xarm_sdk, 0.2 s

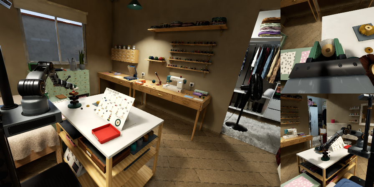R 510 517 985, 93 6 -35, 6 -100 0, 38. Base. Camera -70 -1037 1428, 72 62 -31, 67 -74 8
arm.set_servo_cartesian([510.2, 517.0, 985.1, -179.7, -69.2, 3.4])
arm.set_gripper_position(346)
base.move(0.0, 0.0, 0.0)

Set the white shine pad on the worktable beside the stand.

arm.set_servo_cartesian([521.6, 519.2, 931.9, -179.7, -69.2, 5.4])
arm.set_gripper_position(266)
